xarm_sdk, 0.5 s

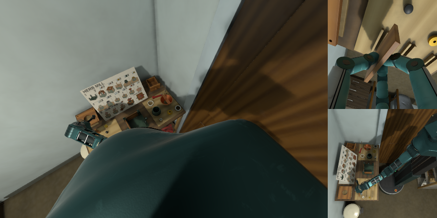R 533 304 908, 1 18 -98, -100 4 0, 3, tips 0 -15 153, 6 4 149, -6 3 150. Base. Camera 83 -33 1686, 38 -25 -89, -55 -84 0
arm.set_servo_cartesian([533.1, 303.8, 907.7, -179.7, 10.2, -92.5])
arm.set_gripper_position(15)
arm.move_thumb(0.0, -14.8, 153.0)
arm.move_index(6.2, 3.6, 149.4)
arm.move_middle(-6.0, 3.5, 150.2)
base.move(0.0, 0.0, 0.0)

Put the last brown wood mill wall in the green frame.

arm.set_servo_cartesian([515.5, 212.1, 936.4, -180.0, 9.9, -113.7])
arm.set_gripper_position(105)
arm.move_thumb(0.0, 14.2, 134.0)
arm.move_index(-12.8, -13.4, 131.3)
arm.move_middle(14.0, -14.5, 132.1)
